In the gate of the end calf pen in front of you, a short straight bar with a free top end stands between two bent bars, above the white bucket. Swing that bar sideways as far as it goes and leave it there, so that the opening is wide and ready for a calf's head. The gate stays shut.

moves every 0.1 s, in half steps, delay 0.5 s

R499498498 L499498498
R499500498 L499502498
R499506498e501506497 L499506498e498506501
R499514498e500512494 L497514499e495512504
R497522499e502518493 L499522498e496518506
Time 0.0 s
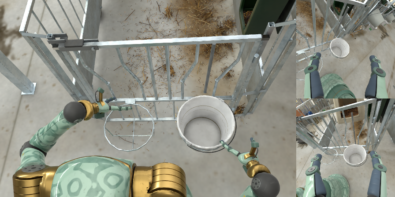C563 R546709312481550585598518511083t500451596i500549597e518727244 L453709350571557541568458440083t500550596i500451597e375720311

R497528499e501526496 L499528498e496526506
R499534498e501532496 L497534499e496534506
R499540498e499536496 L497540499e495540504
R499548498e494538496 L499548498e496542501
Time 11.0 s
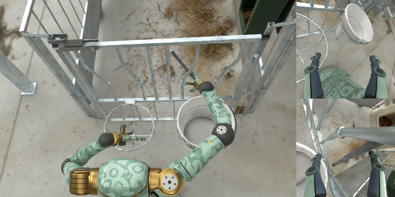C563 R524802419471572563516439577083t500450596i500546598e546755331 L453810353571564530568448449083t500550596i500451597e373814317

R498464456
R498480475
R499492490
hold
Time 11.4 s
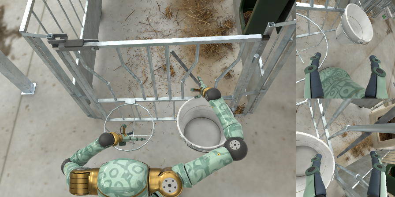C563 R528791404471572563516439577083t500450596i500549597e554752315 L453810353571564530568448449083t500550596i500451597e373814317

hold
hold
hold
hold
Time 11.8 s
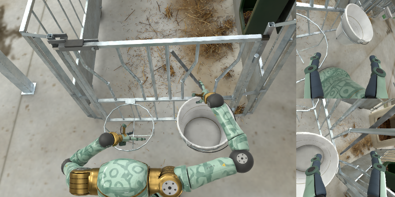C563 R528784395471572563516439577083t500450596i500549597e557753306 L453810353571564530568448449083t500550596i500451597e373814318

R500498500
hold
hold
hold
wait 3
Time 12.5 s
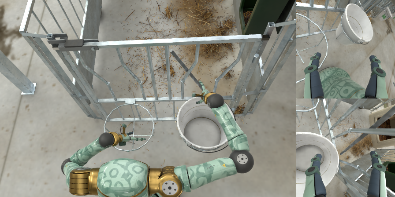C563 R528784395471572563516439577083t500450596i500549597e557753306 L453810353571564530568448449083t500550596i500451597e373814318

hold
hold
hold
hold
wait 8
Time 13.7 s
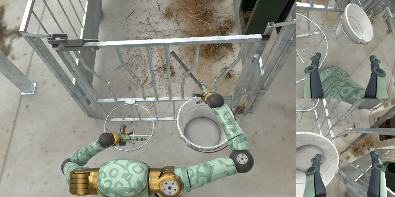C563 R528784395471572563516439577083t500450596i500549597e557753307 L453810353571564530568448449083t500550596i500451597e373814318

hold
hold
hold
hold
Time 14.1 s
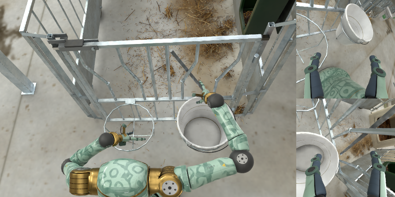C563 R528784395471572563516439577083t500450596i500549597e557753307 L453810353571564530568448449083t500550596i500451597e373814318

done
